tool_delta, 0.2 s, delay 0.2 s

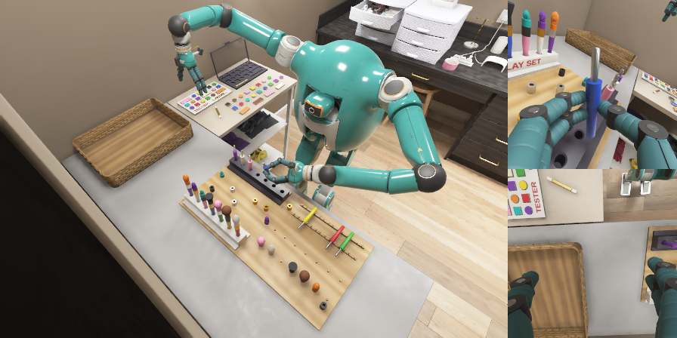R -277 642 1014, 0 100 0, 74 0 -67, 126, tips 0 -75 146, 12 74 147, -12 74 147. L 40 832 694, -90 27 34, 25 -32 92, 9, tips 0 14 145, 12 -14 147, -12 -12 146. Base. Camera 955, -2 76 64, 100 2 0

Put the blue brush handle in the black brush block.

R500500499500500500500i500500500m500500500 L502520539507516530491t500480490i500517493m500515493 B500500500
